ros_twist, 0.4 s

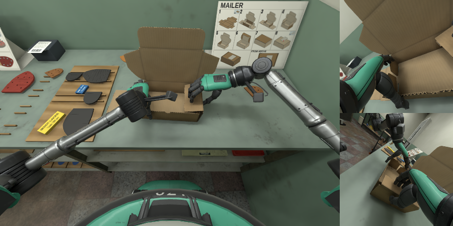R 445 -114 76, 2 33 -94, 6 94 33, 37, tips 15 21 124, 20 73 126, 4 72 125, -12 72 121, -27 75 109. L 454 89 60, 22 -4 -97, -96 -20 -21, 96, tips 15 24 117, 21 -117 118, 4 -118 118, -12 -118 115, -28 -114 95. Base. Head 0 50. Camera 120 -1 479, 55 0 -83, 0 -100 0

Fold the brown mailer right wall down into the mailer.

right_twist: {linear: {x: 0.000, y: 0.007, z: -0.061}, angular: {x: -0.66, y: 0.03, z: 0.00}}
right_gripper: {position: 0.037}
right_thumb: {thumb_x: 0.000, thumb_y: 0.001, thumb_z: 0.003}
right_index: {index_x: 0.000, index_y: 0.000, index_z: 0.000}
right_middle: {middle_x: 0.000, middle_y: 0.000, middle_z: 0.000}
right_ring: {ring_x: 0.000, ring_y: 0.000, ring_z: 0.000}
right_little: {little_x: 0.000, little_y: 0.000, little_z: 0.000}
left_twist: {linear: {x: 0.000, y: 0.000, z: 0.000}, angular: {x: 0.00, y: 0.00, z: 0.00}}
left_gripper: {position: 0.096}
left_thumb: {thumb_x: 0.000, thumb_y: 0.000, thumb_z: 0.000}
left_index: {index_x: 0.000, index_y: 0.000, index_z: 0.000}
left_middle: {middle_x: 0.000, middle_y: 0.000, middle_z: 0.000}
left_ring: {ring_x: 0.000, ring_y: 0.000, ring_z: 0.000}
left_little: {little_x: 0.000, little_y: 0.000, little_z: 0.000}
cmd_vel: {linear: {x: 0.000, y: 0.000}, angular: {z: 0.002}}
head: {pan: 0.00, tilt: 0.00}
